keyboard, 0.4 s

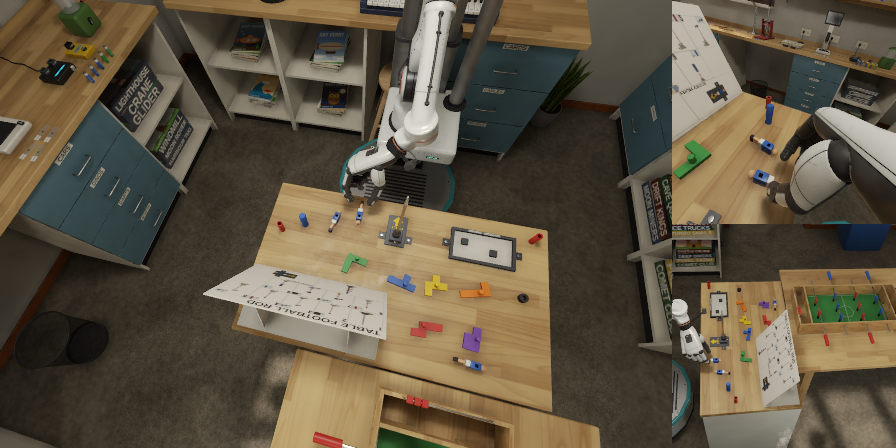R 27 887 477, -11 91 -39, -98 -2 21, 23, tips 22 35 177, 21 98 178, 9 62 105, -14 57 94, -30 55 85. Base. Camera 958, -5 91 40, 100 6 0

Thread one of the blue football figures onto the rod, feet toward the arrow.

> a2 f26 s18 x7 thumb 0 6 0 index 0 -4 0
